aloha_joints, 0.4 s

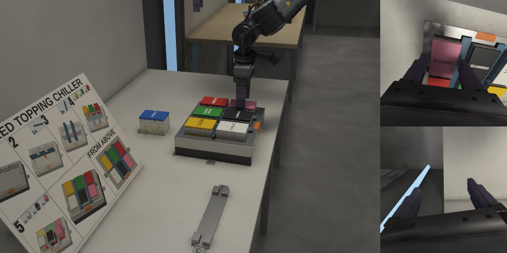R joints -29 6 -11 132 -1 -103 14, 255 -194 296, 0 0 -100, 0 100 0, 94. L joints -54 3 17 109 -26 -53 4, 53 336 108, 0 0 -100, 16 99 0, 66. Torso joints 771. Base. Camera 58 1447 594, 13 -87 -47, -99 -14 -2
[-0.944, 0.052, 0.297, 1.894, -0.461, -0.923, 0.078, 0.70, -0.498, 0.103, -0.198, 2.310, -0.022, -1.803, 0.244, 1.00, 0.771, 0.000, 0.000, 0.000]

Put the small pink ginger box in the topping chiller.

[-1.015, -0.005, 0.417, 2.109, -0.715, -1.017, 0.239, 0.70, -0.497, 0.103, -0.198, 2.311, -0.022, -1.803, 0.245, 1.00, 0.771, 0.000, 0.000, 0.000]
